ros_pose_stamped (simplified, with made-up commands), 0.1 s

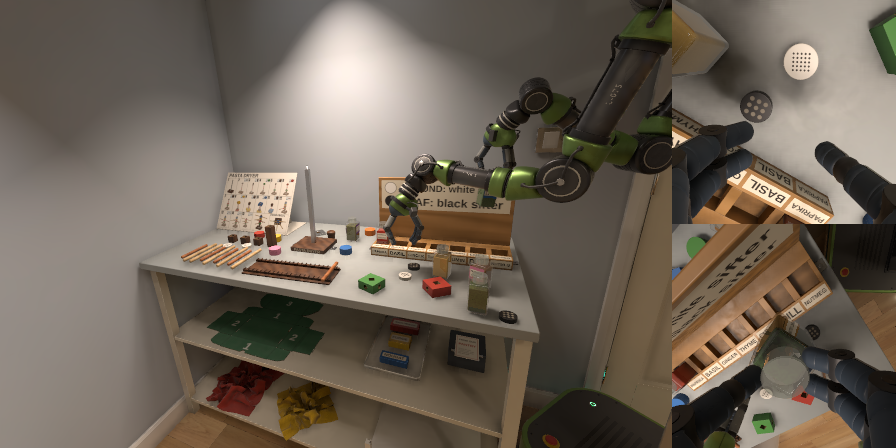R 412 199 296, 7 9 -99, -99 -11 -8, 28, tips 0 -23 145, 12 22 147, -12 21 147. L 537 435 104, 0 0 -100, 39 92 0, 46, tips 0 32 146, 12 -31 147, -12 -31 147. Base. Camera -193 1054 478, 84 -44 -31, -48 -88 -6
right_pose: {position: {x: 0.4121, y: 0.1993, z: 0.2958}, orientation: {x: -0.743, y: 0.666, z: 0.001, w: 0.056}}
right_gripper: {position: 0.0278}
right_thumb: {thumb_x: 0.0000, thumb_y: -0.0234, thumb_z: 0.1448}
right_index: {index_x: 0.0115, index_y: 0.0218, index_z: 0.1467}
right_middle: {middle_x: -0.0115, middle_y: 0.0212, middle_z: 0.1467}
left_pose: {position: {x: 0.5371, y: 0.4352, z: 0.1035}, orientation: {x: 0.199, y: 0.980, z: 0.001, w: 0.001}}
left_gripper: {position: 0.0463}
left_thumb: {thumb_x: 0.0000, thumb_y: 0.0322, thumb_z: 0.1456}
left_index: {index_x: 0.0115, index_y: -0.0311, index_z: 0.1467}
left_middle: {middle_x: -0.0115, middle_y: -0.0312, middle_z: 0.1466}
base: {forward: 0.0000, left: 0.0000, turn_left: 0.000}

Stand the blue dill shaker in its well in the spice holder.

right_pose: {position: {x: 0.4147, y: 0.1992, z: 0.2552}, orientation: {x: -0.701, y: 0.711, z: 0.016, w: 0.050}}
right_gripper: {position: 0.0128}
right_thumb: {thumb_x: 0.0000, thumb_y: -0.0185, thumb_z: 0.1435}
right_index: {index_x: 0.0115, index_y: 0.0172, index_z: 0.1455}
right_middle: {middle_x: -0.0115, middle_y: 0.0173, middle_z: 0.1457}
left_pose: {position: {x: 0.5377, y: 0.4344, z: 0.1037}, orientation: {x: 0.198, y: 0.980, z: 0.001, w: 0.000}}
left_gripper: {position: 0.0467}
left_thumb: {thumb_x: 0.0000, thumb_y: 0.0325, thumb_z: 0.1456}
left_index: {index_x: 0.0115, index_y: -0.0313, index_z: 0.1467}
left_middle: {middle_x: -0.0115, middle_y: -0.0314, middle_z: 0.1465}
base: {forward: -0.0002, left: 0.0000, turn_left: 0.000}
